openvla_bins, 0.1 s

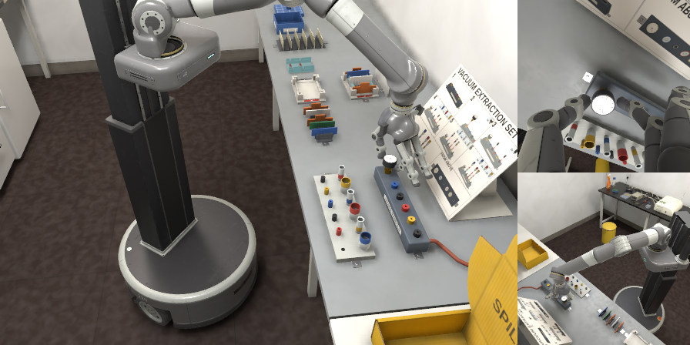R 396 -41 1393, 3 75 66, 55 54 -64, 45, tips 0 -35 176, 30 117 163, 0 33 178, -30 124 157. Base. Camera 1006, -3 -75 -67

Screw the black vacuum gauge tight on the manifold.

128 128 128 127 98 102 75 128 128 128 128 128 128 128 128 128 128 128 128 128 128 128
